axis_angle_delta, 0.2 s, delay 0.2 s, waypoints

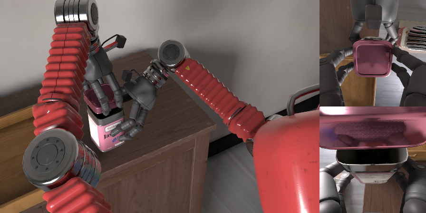R 676 25 932, -4 81 -58, 100 5 0, 66, tips 19 -41 146, 18 41 146, -18 40 146, -18 -41 146. L 676 38 1034, 1 -16 -99, -100 -5 0, 73, tips 19 45 146, 18 -45 146, -18 -45 146, -18 45 146. Camera -88 334 1740, 63 -38 -67, -51 -86 0

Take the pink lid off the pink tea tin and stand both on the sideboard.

right position: 0.0 -0.1 0.1; rotation: 0.16 0.07 -0.98 0.8; gripper: 5.1; thumb: 0.0 4.8 -1.9; index: 0.0 -6.4 -3.5; middle: 0.0 -6.4 -3.5; ring: 0.0 6.4 -3.4
left position: 0.0 0.0 0.8; rotation: 0.03 -0.99 -0.16 0.4; gripper: 5.8; thumb: -0.1 -4.6 -1.5; index: 0.0 6.5 -3.0; middle: 0.0 6.4 -3.1; ring: 0.0 -6.4 -2.9
